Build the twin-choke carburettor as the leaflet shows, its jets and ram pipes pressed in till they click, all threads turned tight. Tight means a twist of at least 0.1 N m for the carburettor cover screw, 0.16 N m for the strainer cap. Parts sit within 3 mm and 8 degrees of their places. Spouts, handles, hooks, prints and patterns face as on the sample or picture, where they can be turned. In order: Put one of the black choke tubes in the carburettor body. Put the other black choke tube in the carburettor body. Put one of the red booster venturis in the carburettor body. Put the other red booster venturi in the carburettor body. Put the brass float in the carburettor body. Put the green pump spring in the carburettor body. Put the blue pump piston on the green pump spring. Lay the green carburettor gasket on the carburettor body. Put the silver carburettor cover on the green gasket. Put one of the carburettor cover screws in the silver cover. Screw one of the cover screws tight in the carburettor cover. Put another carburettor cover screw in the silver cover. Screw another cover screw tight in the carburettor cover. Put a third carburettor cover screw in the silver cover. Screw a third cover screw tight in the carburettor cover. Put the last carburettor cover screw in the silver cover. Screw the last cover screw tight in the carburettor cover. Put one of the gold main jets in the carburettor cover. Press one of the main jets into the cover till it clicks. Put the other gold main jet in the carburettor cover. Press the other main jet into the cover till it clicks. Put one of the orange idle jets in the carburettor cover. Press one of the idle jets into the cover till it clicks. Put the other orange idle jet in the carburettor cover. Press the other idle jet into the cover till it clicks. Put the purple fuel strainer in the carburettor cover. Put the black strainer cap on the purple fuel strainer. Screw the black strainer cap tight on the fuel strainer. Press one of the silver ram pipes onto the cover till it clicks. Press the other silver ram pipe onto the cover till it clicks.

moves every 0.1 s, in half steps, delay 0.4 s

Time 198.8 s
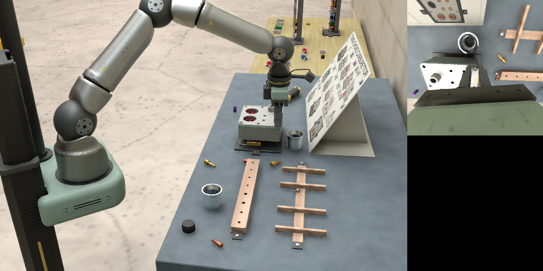C528 R550663576500600500493500400018e465576587

R500500500500394500500
R500500500500394500500
R500500500500394500500
R500500500500394500500
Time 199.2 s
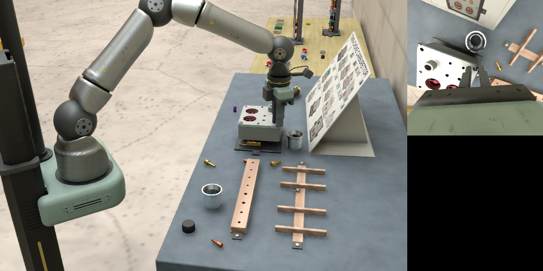C528 R550663576500600500536500407018e465574584

R500500500500392500500
R500500500500392500500
R500500500500394500500
R500500500500394500500
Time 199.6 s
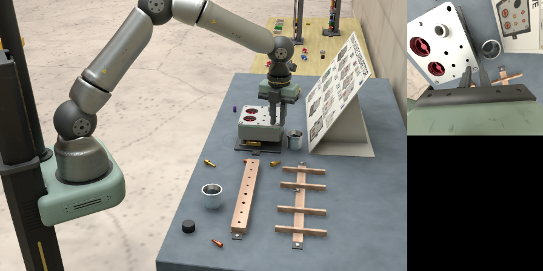C528 R550663576500600500593500462018e466571577

R500500500500394500500
R500500500500394500500
R500500500500394500500
R500500500499394502500
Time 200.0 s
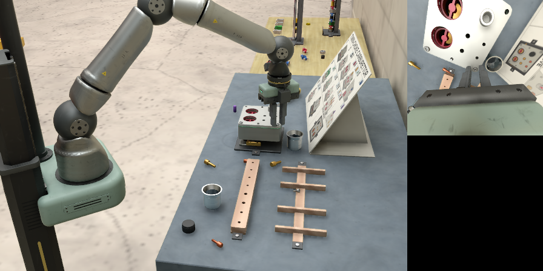C528 R550663576500600500591500542018e466569571

R500500500499392502500
R500500500500392500500
R501500498500394500500
R500500500500394500500
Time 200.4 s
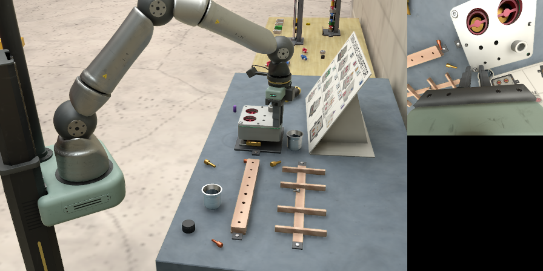C528 R550663576500600500532500595018e467569565

R500500500500394500500
R498500499500394500500
R500500500500394500500
R500500500500394500500
